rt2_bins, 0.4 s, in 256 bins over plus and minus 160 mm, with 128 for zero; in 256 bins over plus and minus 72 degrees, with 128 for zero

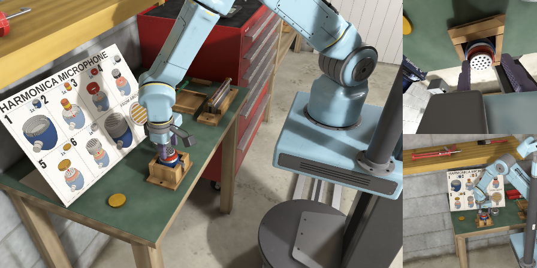R 451 336 91, -1 -1 -100, -1 -100 1, 52. Base. Camera 90 904 667, 32 -72 -61, -92 -40 -1

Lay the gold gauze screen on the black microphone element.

0 128 129 135 128 128 128 60 128 128 128
